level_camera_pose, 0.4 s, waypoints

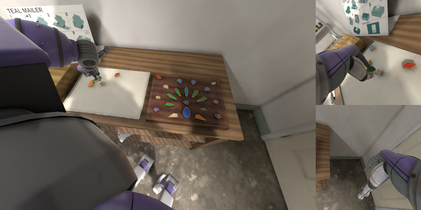R 478 176 -31, 0 100 0, 73 -1 68, 96, tips 15 -12 123, 21 106 124, 4 106 125, -13 107 122. L -339 442 410, 0 100 1, 87 1 -50, 6, tips 15 -31 124, 16 -59 125, 7 -45 63, -10 -43 55. Base. Head 37 62. Camera 518, 0 88 47, 100 0 0
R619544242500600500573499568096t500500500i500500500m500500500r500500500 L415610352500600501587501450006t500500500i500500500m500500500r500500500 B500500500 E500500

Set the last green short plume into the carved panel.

L455611341500600500571500429000t502482494i503517493 E499500
